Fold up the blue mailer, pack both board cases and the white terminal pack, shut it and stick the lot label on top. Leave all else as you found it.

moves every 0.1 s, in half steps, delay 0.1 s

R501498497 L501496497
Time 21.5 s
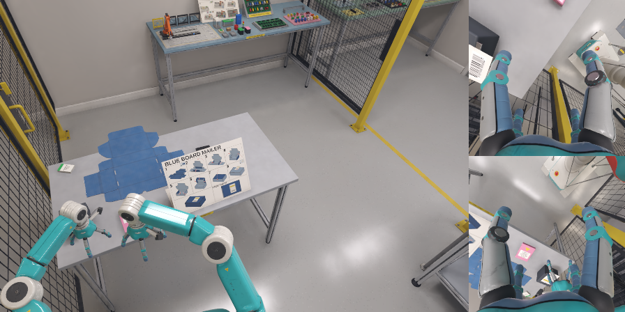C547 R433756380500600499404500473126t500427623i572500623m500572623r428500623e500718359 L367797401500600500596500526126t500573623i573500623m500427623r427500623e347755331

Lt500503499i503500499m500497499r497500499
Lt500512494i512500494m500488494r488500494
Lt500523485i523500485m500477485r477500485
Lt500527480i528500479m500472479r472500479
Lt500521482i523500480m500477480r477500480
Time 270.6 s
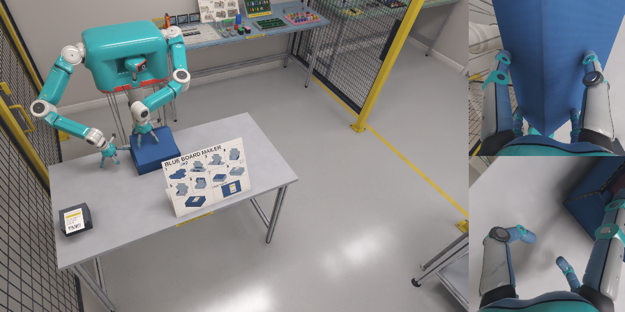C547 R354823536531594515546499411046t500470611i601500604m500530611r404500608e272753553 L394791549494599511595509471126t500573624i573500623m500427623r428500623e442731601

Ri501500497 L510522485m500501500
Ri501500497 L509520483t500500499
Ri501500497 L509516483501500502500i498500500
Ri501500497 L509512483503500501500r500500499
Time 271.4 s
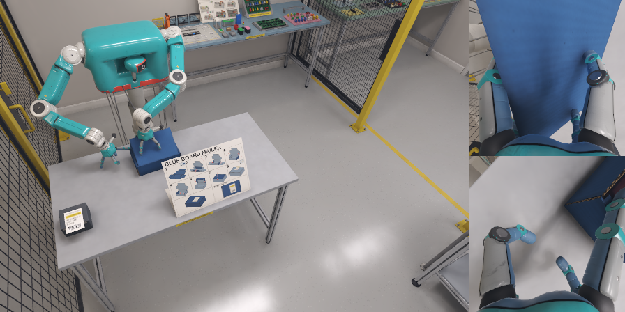C547 R354823536531594515546499411046t500470611i601500604m500530611r404500608e272753553 L397798543494599509595508470126t500573622i574500622m500426622r427500622e437733600

Ri501500496 Li496500502m500504502r502500501
Ri501500496
R500494500i501500496 L503502498t500498501i495500502
R497488499i501500496 L504502495r502500501
R491482496i500500498 L503502494i495500503m500504502
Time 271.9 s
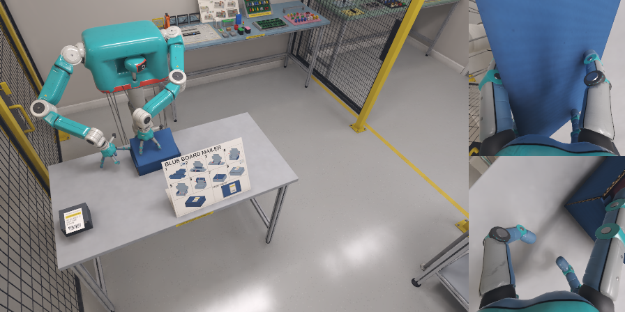C547 R354822537530594515546499411046t500470611i601500604m500530611r404500608e272753553 L397798543495599509595508470126t500574623i574500622m500426623r426500623e436732600

R482482492i497500503 Lm500504502r503500501
R467478486499502503500i497500503 L501504502497500499500t500497501
R452468481497504506500i498500502 L500512504492500493500m500505502
R448448477493510513500 L498516505486500492500i494500503r504500502
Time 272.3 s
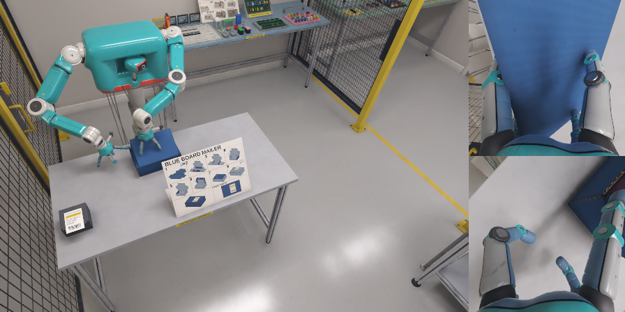C547 R350819535530594515546499411046t500470611i597500608m500530611r404500608e269750553 L397798543495600508595507470126t500574623i574500623m500427623r426500623e436732600

R452424481491516521500 L498516508484500493500t500497501i494500502r504500502
R459406484491518528500 L498516508487500493500r505500502
R462400485487520530500 L498516508487500493500t500496501
R471422489490516524500 L498516508487500493500
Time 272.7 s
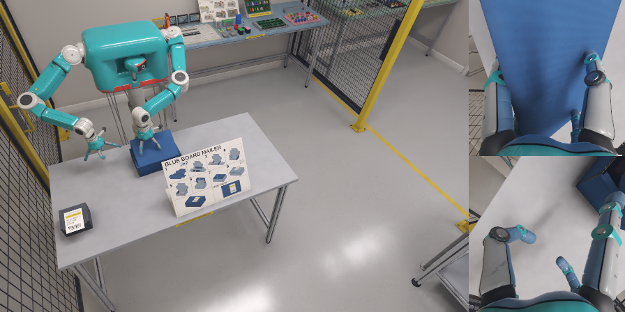C547 R339804530517598507537500407046t500470611i595500609m500530611r404500608e263740550 L397801544501600497595498470126t500574623i573500623m500428623r426500623e440734601

R485460497495508512500 L496516509487500493500r505500502
L490510519487500493500r506500502
L481504536487500493500t500496501m500503501e516518512
L480500541e513516511
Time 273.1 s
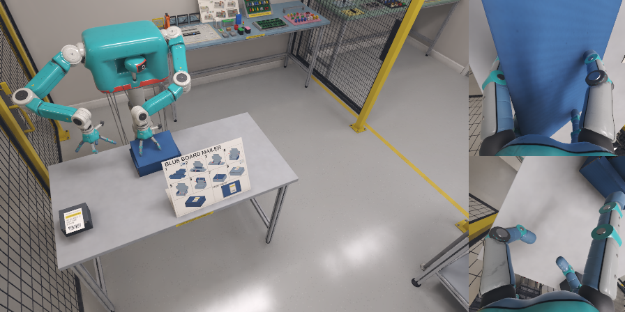C547 R335794529507600501530499405046t500470611i595500609m500530611r404500608e262734548 L396804545507599487595490471126t500574623i572500624m500428624r426500623e443736603

L486502528503500501500t500496501i496500501r506500502
L492506514510500506500
L494508510517500509500m500502500
L494510510517500509500t500496502i499500500m500501500
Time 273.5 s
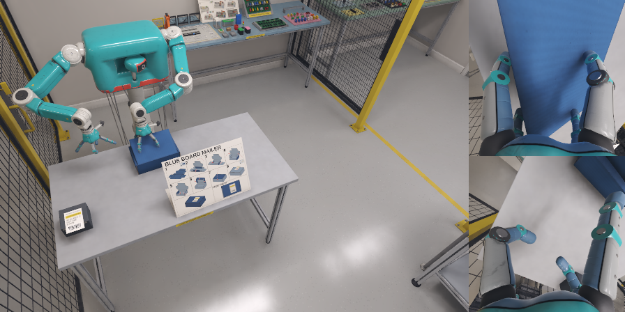C547 R335794529507600501530499405046t500470611i595500609m500530611r404500608e262734548 L393804550507599486595489471126t500573623i570500624m500429624r427500623e444738604

L494512510514500508500t500497502i503500499m500498499
L494512510512500505500i504500499m500497499
L495510507510500506500i504500499m500497499
L497510506509500504500
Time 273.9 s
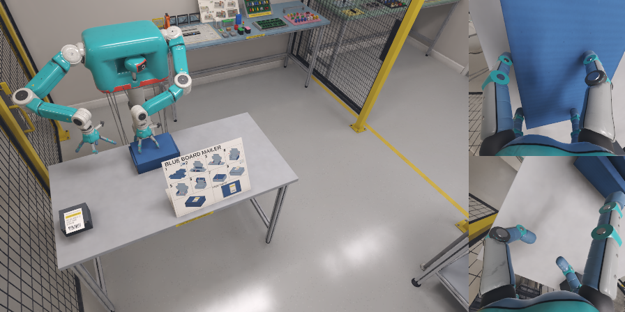C547 R335794529507600501530499405046t500470611i595500609m500530611r404500608e262734548 L393806552502600495595497470126t500572623i570500624m500429624r429500623e443739604

R500498500 L497512506507500505500r503500502
L497510506
Lr502500501
L497502504
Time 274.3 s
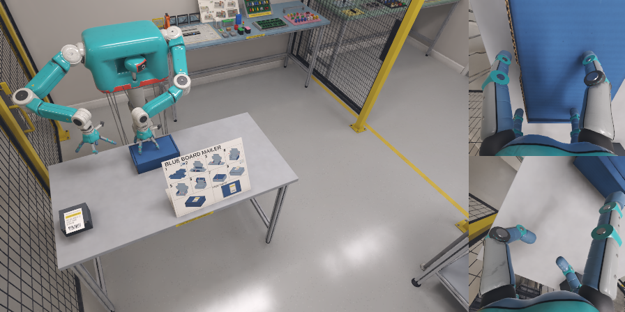C547 R335794529507600501530499405046t500470611i595500609m500530611r404500608e262734548 L392809553499600499595500470126t500572624i573500623m500428623r429500624e442740604

Lt500498501
L497502504503500501500r502500501
hold
Lt500498500r501500501
Rt500497502i502500498m500503502 Lr501500500
Rt500479509i504500495m500522509r497500497
Rt500449507i507500493m500551506r494500494
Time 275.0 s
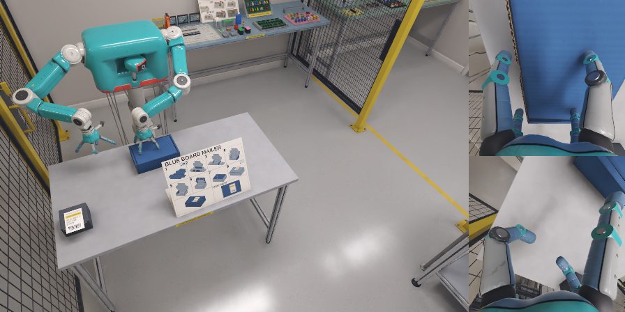C547 R335794529507600501530499405049t500469612i595500609m500531612r404500608e263734548 L392809553500600499595500470126t500572623i573500623m500428623r428500624e441740604

Rt500434491i509500490m500565492r492500491 Lt500499501
Rt500446480i509500490m500554481r493500492
Rt500469478i506500493m500533478
hold
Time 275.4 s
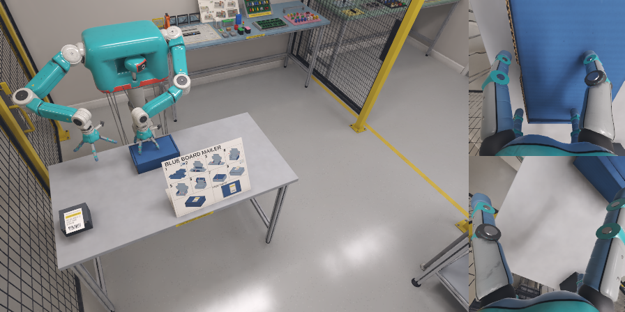C547 R335794529507600501530499405126t500402607i602500603m500595609r397500602e263734548 L392809553500600500595500470126t500573623i573500623m500428623r428500623e441740604

Lr501500500
hold
Rt500505505i493500507m500491509r505500505 L500480504t500491500i492500500m500508500r509500500
Rt500512509i489500509m500488510r509500507 L507442508t500488500i488500500m500512500r513500500
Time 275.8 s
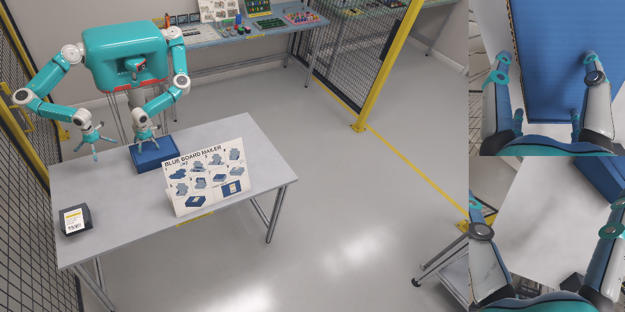C547 R335794529507600501530499405126t500396600i603500601m500604601r398500602e263734548 L392809553500600500595500470126t500573623i573500623m500428623r428500623e441740604

Rt500511509i490500508m500490508r508500507 L523416512m500512500r512500500
Rt500505502i496500502m500497502r504500502 L546420520t500492499i491500499m500509499r504500499
R520496507501504502500i501500498m500501498r500500499 L564434528i497500500m500504500r504500500
R556494519499512503500t500496495i507500493m500510491r493500493 L573446532m500499500r501500500
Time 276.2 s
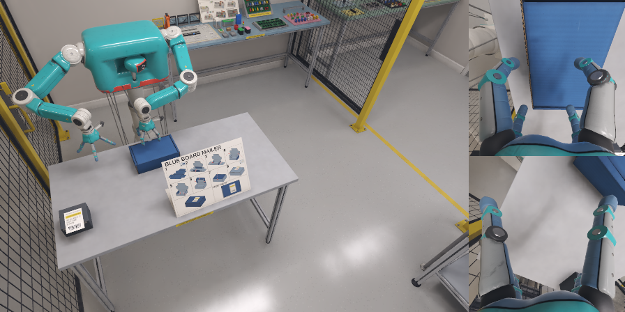C547 R335794529506600501530499405126t500409613i590500614m500590614r409500613e263734548 L399793556499600500595501470104t500559623i559500623m500442623r441500623e451734604

R585494525498516505500t500505503i514500486m500515486r486500486 L578450532t500491502i479500500m500522500r524500500
R593494526497518506500t500505504i514500486 L580452533t500502500i498500500m500501500r502500500
R591494527497518506500t500506504 L578450532t500494500i489500500m500512500r512500500
R589496528498520505500t500506505 L576448533t500503499i508500499m500491499r490500499
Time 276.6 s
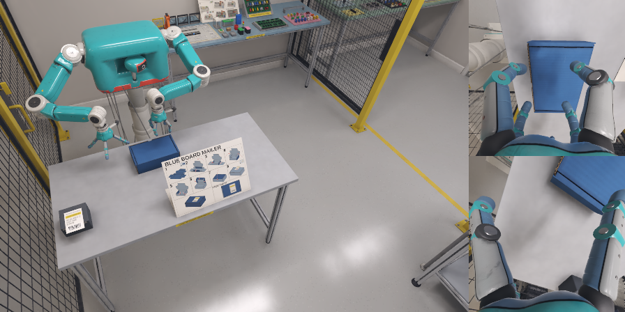C547 R353794533503600500518499402126t500412613i600500605m500603602r400500605e277739544 L416783563499600500595501470090t500555624i549500624m500451624r452500624e467729611

R589504528500522504500t500508504i497500503m500492508r503500503 L571450529499506498500i506500499
R589510528498526501500t500502502i500500501m500499501r499500499e591518499 L561454523498520497500
R589516528499528498500t500501500i491500507m500491507r508500506e588516506 L551456517497530495500
R589518528499528498500t500499500i492500506m500495503r507500505 L548458516495534496500
